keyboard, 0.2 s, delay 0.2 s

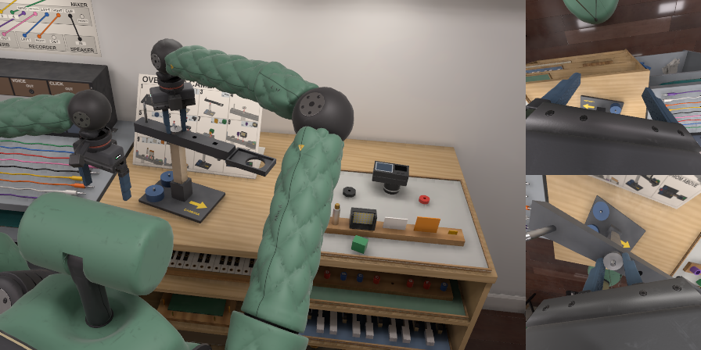R -230 708 1182, 0 100 1, 94 0 33, 32. L -362 729 935, 0 100 0, -89 0 45, 110. Base. Camera 966, 1 59 81, 100 -2 0

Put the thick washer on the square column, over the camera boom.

R> r3 z12
